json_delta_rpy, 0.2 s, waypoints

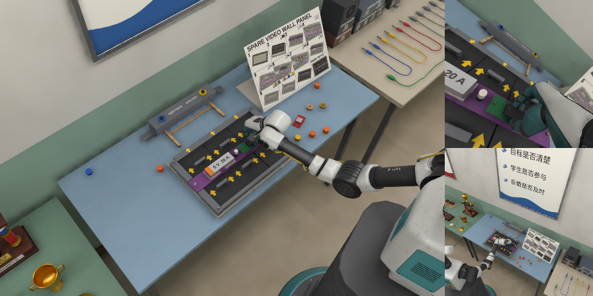R 639 -256 59, 0 2 -100, 95 -32 -1, 22, tips 15 25 125, 24 62 126, 6 63 125, -10 43 56, -22 41 51. Base. Camera 202 589 1367, 32 -47 -82, -83 -56 -1

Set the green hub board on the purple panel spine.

{"arm": {"position": {"x": 0.0, "y": 0.4, "z": 0.0}, "rotation": {"roll": -0.1, "pitch": -0.1, "yaw": 0.6}, "grip": 0.41, "thumb": {"thumb_x": 0.0, "thumb_y": -9.0, "thumb_z": 0.0}, "index": {"index_x": 0.0, "index_y": 13.0, "index_z": 0.0}, "middle": {"middle_x": 0.0, "middle_y": 12.0, "middle_z": 0.0}, "ring": {"ring_x": 0.0, "ring_y": -1.0, "ring_z": 2.0}, "little": {"little_x": 0.9, "little_y": -1.3, "little_z": 1.5}}, "base": {"forward": 0.0, "left": 0.3, "turn_left": 0.0}}
